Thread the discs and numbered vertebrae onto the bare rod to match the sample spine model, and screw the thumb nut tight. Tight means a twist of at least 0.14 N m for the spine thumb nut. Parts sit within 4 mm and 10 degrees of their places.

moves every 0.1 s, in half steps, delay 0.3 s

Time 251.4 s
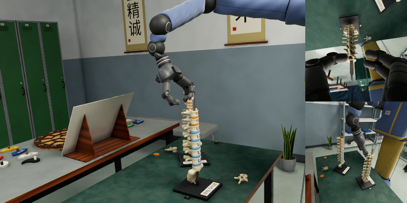C510 R527558547538589475572488568043t500466658i515532660m485531660e578440633

R463534597503488503500e490496482
R469538595503486503500
R475542596503486503500
R481546596503486503500
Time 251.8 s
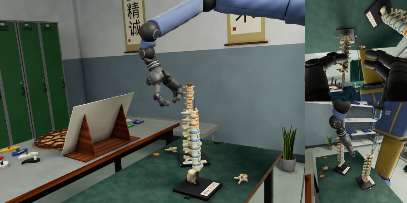C510 R518563568539589478566489574043t500466658i515532660m485531660e577439632

R490548597503486503500
R500552596503486503500
R508554594503486503500
R516554591503486503500e501538518
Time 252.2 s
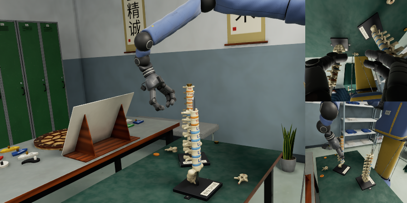C510 R513573588540590482559490580043t500466658i515532660m485531660e576441631

R522554592503486503500e507544529
R530554589503484503500e510542532
R536554589504484501500e511536530
R539552586504486501500e516548539
